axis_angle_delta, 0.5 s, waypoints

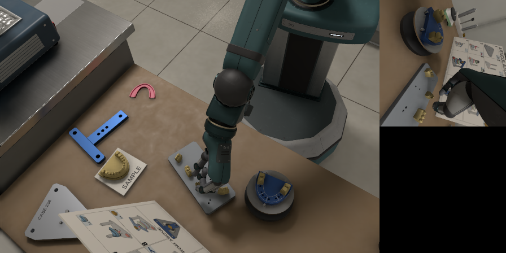R 724 -93 59, 24 -53 -81, 80 58 -14, 10, tips 15 29 124, 16 64 125, 6 43 74. Camera 987 71 797, -45 -27 -85, -39 92 -9

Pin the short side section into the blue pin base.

position: 0.1 -0.1 -1.2; rotation: 0.98 -0.05 0.18 0.3; gripper: 1.0; thumb: 0.0 -0.1 0.0; index: 0.0 0.1 0.0; middle: 0.0 0.0 0.0
